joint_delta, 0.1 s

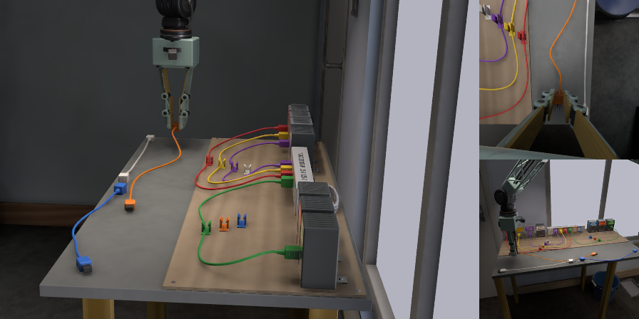R joints -58 63 70 0 47 -24, 545 832 886, 0 1 -100, -99 13 0, 21. Torso joints 222. Base. Camera 820 -1160 1330, -4 96 -27, 100 5 3

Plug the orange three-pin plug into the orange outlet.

R530485502499518553479 B500500500
